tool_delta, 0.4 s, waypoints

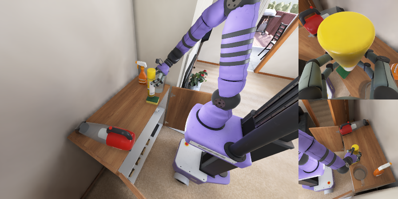R 18 407 584, -66 68 -31, -43 0 90, 46, tips 19 -31 147, 18 31 146, -18 31 146, -18 -31 146. Camera 1392, 0 71 71, 100 0 0

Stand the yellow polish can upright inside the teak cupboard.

R495495495500500500485t500515496i500477493m500477493r500523493
